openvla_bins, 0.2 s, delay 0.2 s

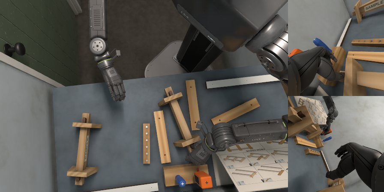R -110 -9 922, 1 80 60, 57 49 -66, 58, tips 13 4 105, 18 75 106, 4 75 105, -11 75 102, -23 75 92. L 192 231 913, -8 14 99, 56 -81 16, 24, tips 13 -14 104, 13 -64 105, 5 -37 62, -8 -34 55, -18 -33 50. Base. Camera 1062, 0 -15 -99

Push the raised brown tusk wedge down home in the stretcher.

128 128 128 128 128 128 184 128 128 128 128 128 128 128 128 128 128 128 128 128 128 128 129 128 109 128 128 128 75 128 128 128 128 128 128 128 128 128 128 128 128 128 128 128 128 128 128
